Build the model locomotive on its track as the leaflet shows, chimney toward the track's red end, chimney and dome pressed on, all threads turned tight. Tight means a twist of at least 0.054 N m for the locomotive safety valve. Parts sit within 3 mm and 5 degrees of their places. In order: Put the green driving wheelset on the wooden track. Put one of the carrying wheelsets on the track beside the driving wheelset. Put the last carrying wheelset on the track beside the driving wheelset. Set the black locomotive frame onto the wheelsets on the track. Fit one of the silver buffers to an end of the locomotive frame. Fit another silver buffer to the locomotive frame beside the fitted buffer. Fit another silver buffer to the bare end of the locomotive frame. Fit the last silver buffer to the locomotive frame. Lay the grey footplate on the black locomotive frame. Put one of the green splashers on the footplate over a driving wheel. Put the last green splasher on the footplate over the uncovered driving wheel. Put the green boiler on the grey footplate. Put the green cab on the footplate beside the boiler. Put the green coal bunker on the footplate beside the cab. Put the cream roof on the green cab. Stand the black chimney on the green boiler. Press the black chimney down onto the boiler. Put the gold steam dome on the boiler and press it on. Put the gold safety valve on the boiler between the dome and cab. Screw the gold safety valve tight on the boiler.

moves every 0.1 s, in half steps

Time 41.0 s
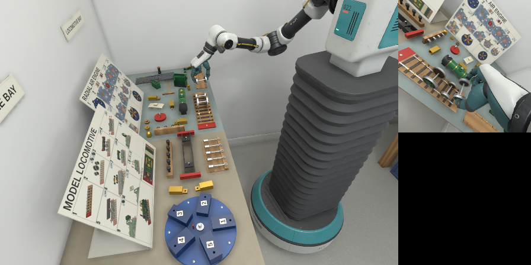C543 R491646508501600500404501474032t515514624i516577625m506545563r490542556l478542551e588618536

B501503498
B505512493
B511525487
B517538480
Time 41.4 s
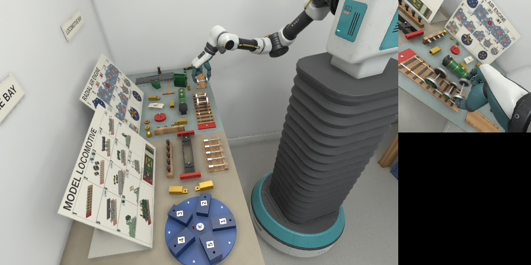C543 R493646506501600500403501476032t515514624i516577625m506545563r490542556l478542551e589619531

B522547475
B524552472
B525555470
B524553471
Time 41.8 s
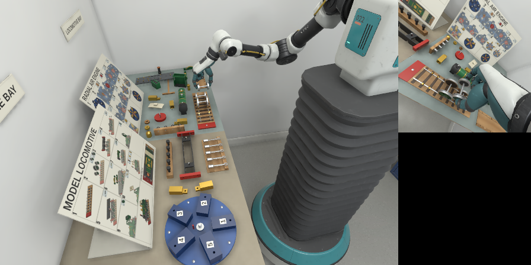C543 R494645490501600501401501485032t515514624i516577625m506545563r490542556l478542551e593619510

B522548474
B518539479
B512528485
B506515491
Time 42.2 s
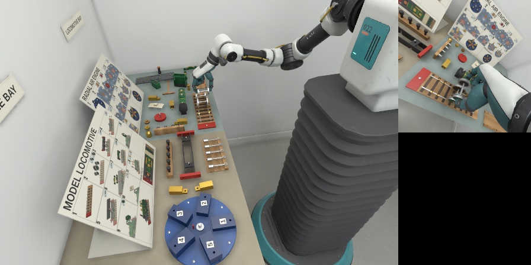C543 R494646481502600501400502490032t515514624i516577625m506545563r490542556l478542551e595618494

hold
hold
hold
Rt503522496r500501500
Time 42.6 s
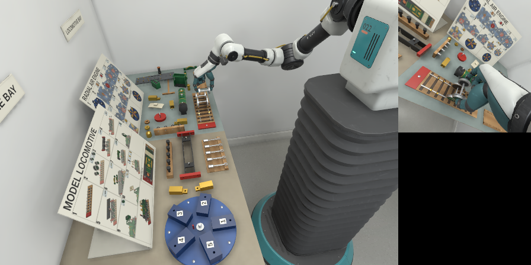C543 R495646484501600500400501491032t515514624i516577625m506545563r490542556l478542551e595618494

hold
hold
hold
hold
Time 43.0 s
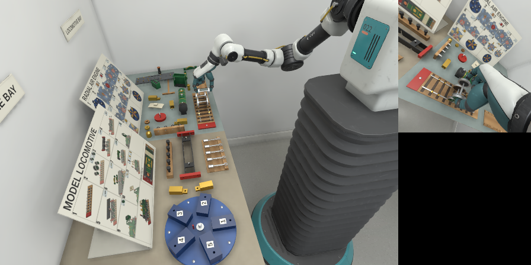C543 R494645482501600500400501491032t516514624i515577625m506545563r490543556l478542551e595618493

hold
hold
hold
R501498480
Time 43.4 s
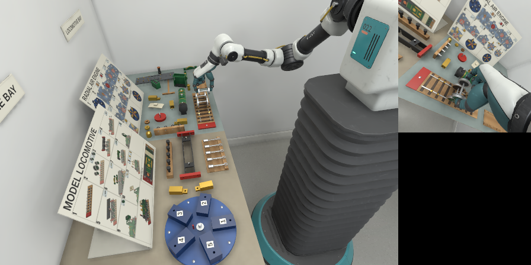C543 R495646482501600500400501491032t516514624i515577625m506545563r490543556l478542551e595618493

R502500463t500522496
R501500457499498502500
R497502462
R498514468502496501500
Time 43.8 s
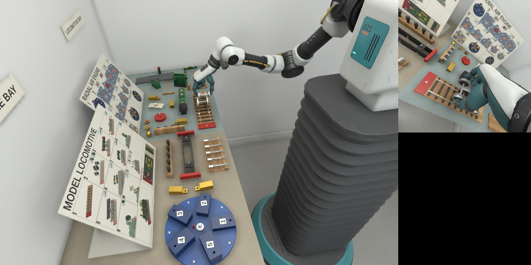C543 R494647475501600500401501490032t515514624i516577625m506545563r490543556l478542551e594623486

R497526469
R497532478500498500500
R500534484
R500544490
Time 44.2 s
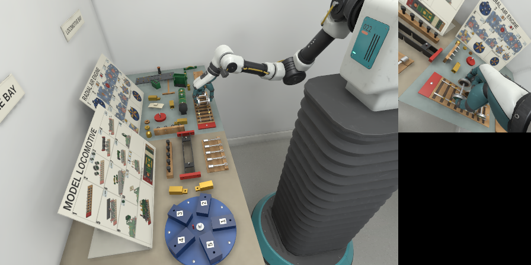C543 R494654471501600500401501488031t515514624i516577625m506545563r490543556l478542551e594627478

R501552493
R501546496
R501534496
R502518497
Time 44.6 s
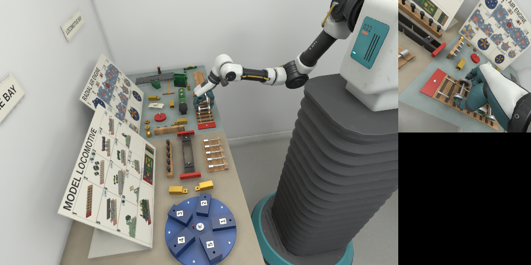C543 R494663470501600500401501488031t515514624i516577625m506545563r490543556l478542551e596629474

hold
R501498498
hold
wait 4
R501498498
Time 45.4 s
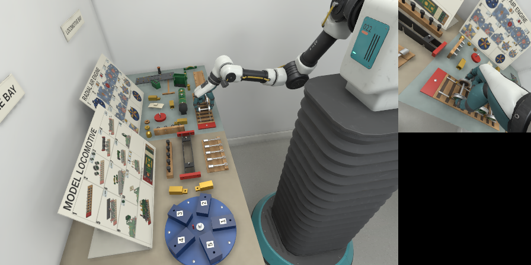C543 R494664470501600500401501488031t515514624i516577625m506545563r490543556l478542551e596630474

R501502498
R501508498500500503500
R500508497
R500506497
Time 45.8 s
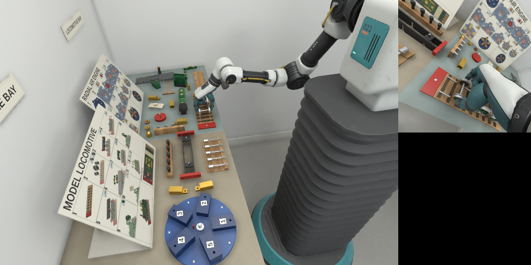C543 R494666470499600500401499488031t515514624i516577625m506545563r490543556l478542551e597630473

R498504499
R500506500
R501504498
hold
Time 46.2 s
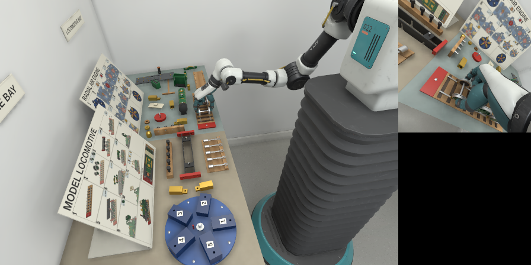C543 R493667470499600500401499488032t515514624i516577625m506545563r490543556l478542551e597630473

R501496498
hold
R498494499
hold
hold
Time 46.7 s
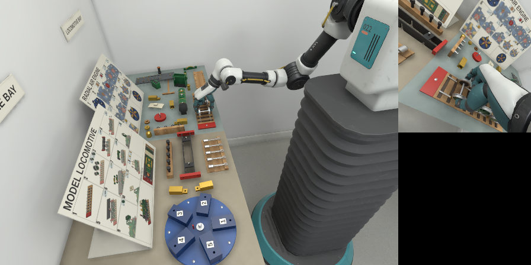C543 R493667470499600500401499488032t515514624i516577625m506545563r490543556l478542551e596630473

hold
Rt501514498i501486498
Rt500502500i500498500
Rt500498500i500502500
Rt500496500i500504500
Rt500493500i500508500m500500502r500499501l500499501
Rt500489500i500512500m500499505r500497503l500500503
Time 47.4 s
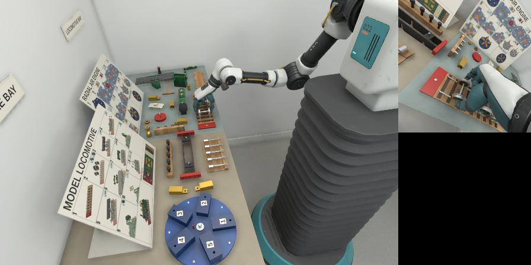C543 R493667470499600500401499488038t515510624i515582625m506545563r490542556l478542551e596630473

Rt500492500i500509500m500500506r500498506l500499504
Rt500496500m500500506r500499504l501498506
Rm500500506r500500503
Rm500499505r500500502l501499502
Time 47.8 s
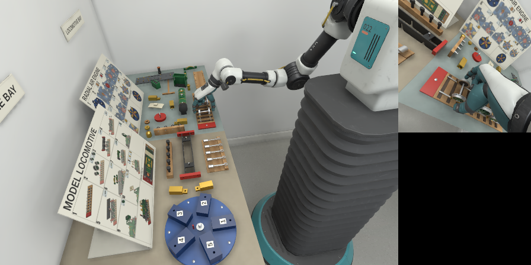C543 R493667470499600500401499488050t515502624i515591625m506544571r490540562l478540557e596630473

Rr500500502l500500502
Rr500500502
R501488498r500500502
R501468498r500500502l501500501
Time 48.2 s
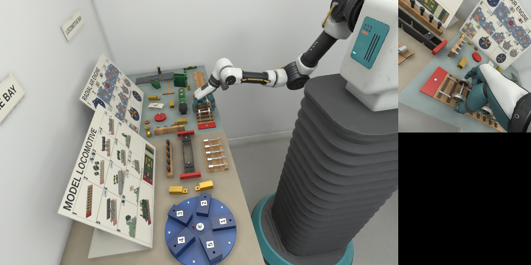C543 R493666470499600500401499488049t515502624i515591625m506543574r490540564l478540559e596630473

R501454496r500500502
R499454492500496500500
R498466486500492500500
R494480475502484501500
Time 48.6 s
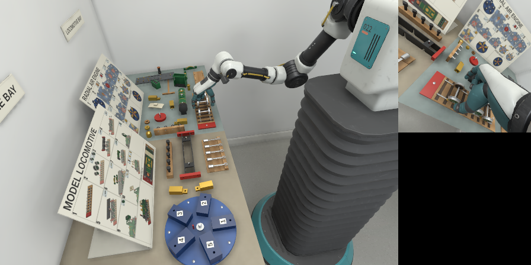C543 R493658469499600500401499486049t515502624i515591625m506543574r490540566l479540559e595629475

R492490463502476501500
R487494449503468502500
R486498440503464502500
R485498439503462502500
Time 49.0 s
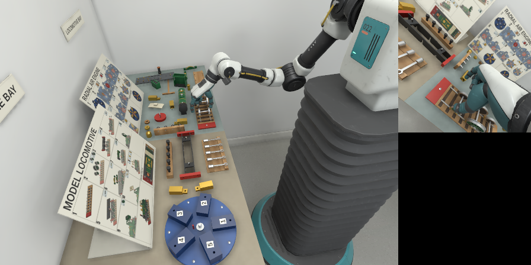C543 R491657460498600502406498466049t515502624i515591625m506543574r490540566l479540559e591630469

R485498439503462502500
R485496439502462504500
R486498438502460504500
R486496438503460502500
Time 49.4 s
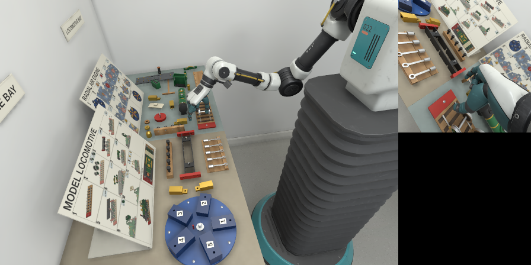C543 R487658448495600502419497442049t515502624i515591625m506543574r490540566l479540559e585630461

R486496438503460502500
R484496436502460504500
R485498439502462504500
R485496439503462502500
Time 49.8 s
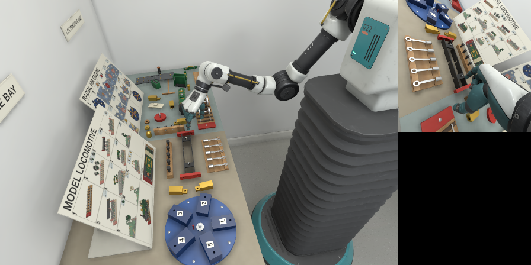C543 R484658436492600503438497422049t515502624i515591625m506543574r490540566l479540559e577629452

R487496439503460502500
R487496439503460502500
R486496438503460502500
R485496439502462504500
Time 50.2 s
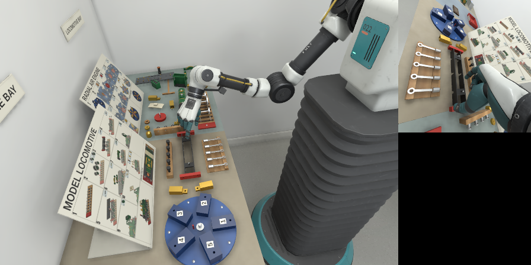C543 R481658423490599502462498407049t515502624i515591625m506543574r490540566l479540559e569624443

R486496440502462504500
R487498439503462502500
R487498439503462502500
R488502447503466502500
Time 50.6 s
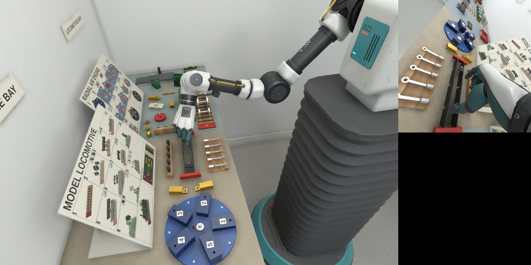C543 R478658411487599501488499401049t515502624i515591625m506543574r490540566l479540559e561618434

R491506457502472501500
R494510469502480501500
R498510480500488503500
hold
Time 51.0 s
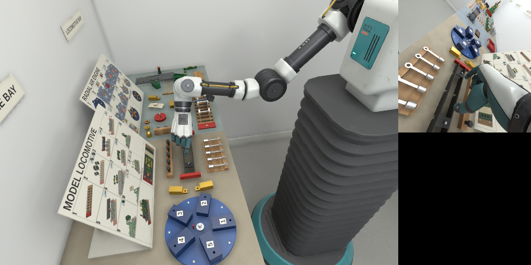C543 R476660405486599500504501400049t515502624i515591625m506543574r490540566l479540559e557613430

hold
hold
hold
R501498498
hold
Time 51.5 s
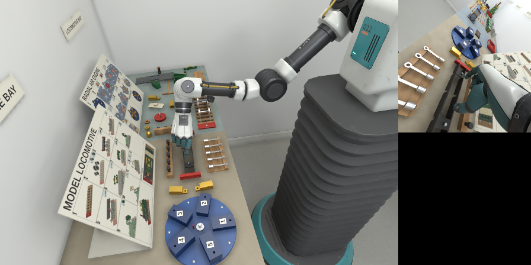C543 R476661404486599500504500400049t515502624i515591625m506543574r490540566l479540559e557613430

hold
hold
Rt498488499i506490500
Rt498484498
Rt498486498
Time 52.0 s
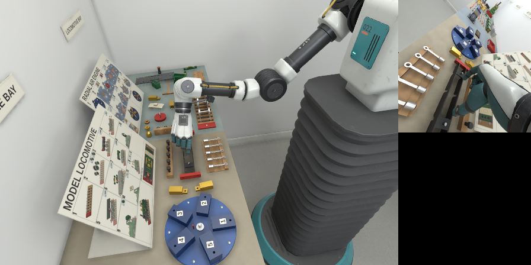C543 R476661404486599500504500400058t513490623i521582625m506543574r490540566l479540559e557613430

Ri501497500
hold
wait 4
R504516495
R503534492501500498500
